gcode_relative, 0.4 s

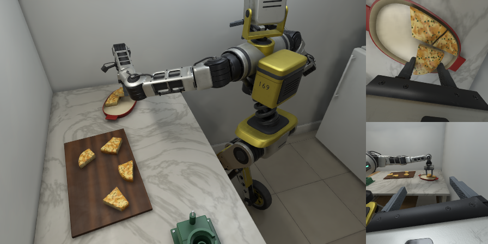R 314 -199 289, 31 95 -7, 94 -30 17, 110. L 518 355 61, 0 -1 -100, 83 -56 0, 55. Base. Camera -505 843 760, 59 -50 -64, -64 -77 0

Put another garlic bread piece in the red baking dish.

T2 G91 G1 X26.0 Y-25.5 Z-1.1 A0.0 B0.4 C-3.4 S54.2
